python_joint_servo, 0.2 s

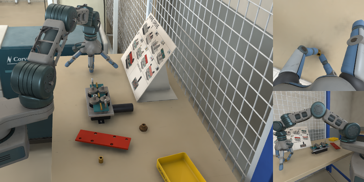R joints 4 -47 51 65 0 65 -17, 591 329 23, 0 0 -100, 50 86 0, 11, tips 0 -15 157, 123 0 139, 0 15 157, -123 0 139. Torso joints 576. Base. Camera 24 -908 773, 48 69 -54, 84 -54 6
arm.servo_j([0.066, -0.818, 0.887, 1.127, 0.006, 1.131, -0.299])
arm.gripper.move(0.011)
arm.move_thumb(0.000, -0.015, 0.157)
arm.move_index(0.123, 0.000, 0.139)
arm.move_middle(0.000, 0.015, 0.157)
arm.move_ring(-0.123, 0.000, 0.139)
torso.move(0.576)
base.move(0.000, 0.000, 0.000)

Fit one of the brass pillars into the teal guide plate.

arm.servo_j([0.064, -0.815, 0.877, 1.124, 0.007, 1.143, -0.299])
arm.gripper.move(0.000)
arm.move_thumb(0.000, -0.008, 0.154)
arm.move_index(0.116, 0.000, 0.145)
arm.move_middle(0.000, 0.003, 0.151)
arm.move_ring(-0.116, 0.000, 0.145)
